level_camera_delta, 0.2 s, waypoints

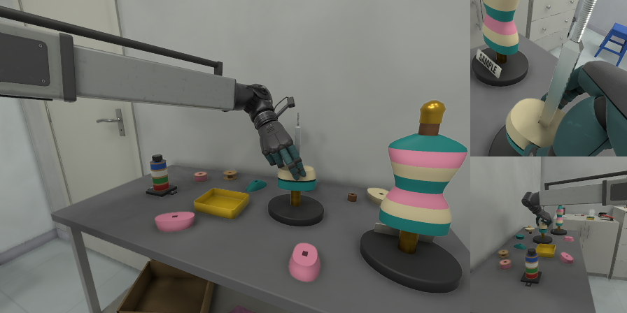R 148 174 518, 43 90 -3, -8 0 -100, 51, tips 16 13 122, 24 79 123, 6 79 123, -8 29 65, -17 31 56. Base. Camera 1094, -1 25 97, 100 4 0

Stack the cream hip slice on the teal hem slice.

R500505500500500500486t500502499i500499500m500499499r500500499l500500500 B500500500
